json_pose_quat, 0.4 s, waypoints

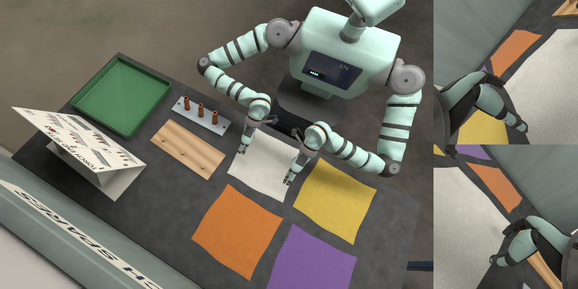R 409 -167 53, 0 0 -100, 100 -2 0, 50, tips 13 8 104, 18 70 105, 3 70 105. L 431 43 63, 3 0 -100, -100 1 -3, 81, tips 13 10 103, 18 -89 104, 3 -89 105. Base. Camera 874 -79 1028, -38 -19 -91, -47 88 2
{"right": {"position": [0.409, -0.167, 0.053], "rotation": [0.001, -0.716, -0.698, 0.001], "gripper": 0.050, "thumb": [0.013, 0.008, 0.104], "index": [0.018, 0.070, 0.105], "middle": [0.003, 0.070, 0.105]}, "left": {"position": [0.431, 0.043, 0.063], "rotation": [0.012, -0.702, 0.712, -0.011], "gripper": 0.081, "thumb": [0.013, 0.010, 0.103], "index": [0.018, -0.089, 0.104], "middle": [0.003, -0.089, 0.105]}, "base": [0.000, 0.000, 0.000]}

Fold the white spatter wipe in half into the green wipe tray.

{"right": {"position": [0.409, -0.167, 0.052], "middle": [0.003, 0.071, 0.105]}, "left": {"position": [0.417, 0.045, 0.050], "rotation": [-0.001, -0.699, 0.715, -0.001]}}
